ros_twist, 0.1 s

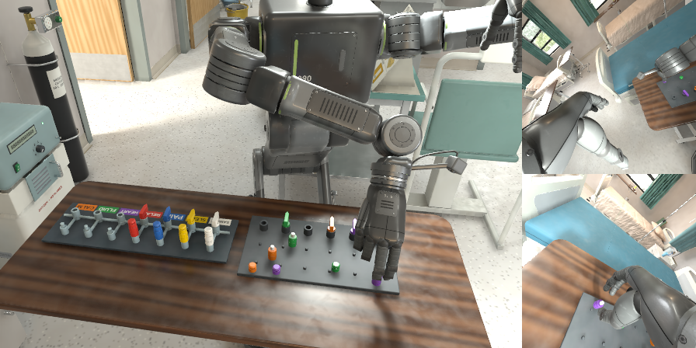R 569 22 933, 0 0 -100, 93 -37 0, 32, tips 16 24 124, 24 70 125, 7 70 125, -10 41 66, -21 40 59. L 354 270 1225, 0 0 -100, -100 0 0, 96, tips 15 12 123, 21 -106 124, 4 -106 125, -13 -107 122, -28 -104 102. Base. Camera 1052 -239 1476, -82 8 -57, 9 100 0

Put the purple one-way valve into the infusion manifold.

right_twist: {linear: {x: -0.010, y: -0.009, z: 0.000}, angular: {x: 0.00, y: 0.00, z: 0.00}}
right_gripper: {position: 0.032}
right_thumb: {thumb_x: 0.000, thumb_y: 0.000, thumb_z: 0.000}
right_index: {index_x: 0.000, index_y: 0.000, index_z: 0.000}
right_middle: {middle_x: 0.000, middle_y: 0.000, middle_z: 0.000}
right_ring: {ring_x: 0.000, ring_y: 0.000, ring_z: 0.000}
right_little: {little_x: 0.000, little_y: 0.000, little_z: 0.000}
left_twist: {linear: {x: 0.000, y: 0.000, z: 0.000}, angular: {x: 0.00, y: 0.00, z: 0.00}}
left_gripper: {position: 0.096}
left_thumb: {thumb_x: 0.000, thumb_y: 0.000, thumb_z: 0.000}
left_index: {index_x: 0.000, index_y: 0.000, index_z: 0.000}
left_middle: {middle_x: 0.000, middle_y: 0.000, middle_z: 0.000}
left_ring: {ring_x: 0.000, ring_y: 0.000, ring_z: 0.000}
left_little: {little_x: 0.000, little_y: 0.000, little_z: 0.000}
cmd_vel: {linear: {x: 0.000, y: 0.000}, angular: {z: 0.00}}
